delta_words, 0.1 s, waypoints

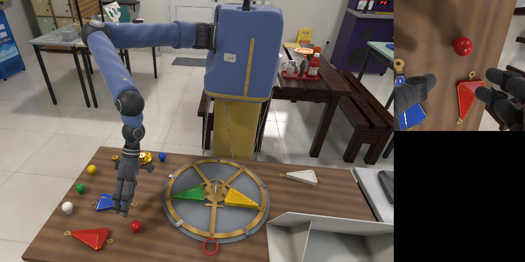R -244 732 593, -13 89 -44, -3 -45 -89, 62, tips 0 -44 177, 15 46 178, -15 34 178. Base. Camera 830, 1 57 82, 100 -1 0

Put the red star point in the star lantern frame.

R left 73 up 5 near 38 tipaway 8 cw 5 tipright 4 open 1t500500500i500500500m500500500 B500500500
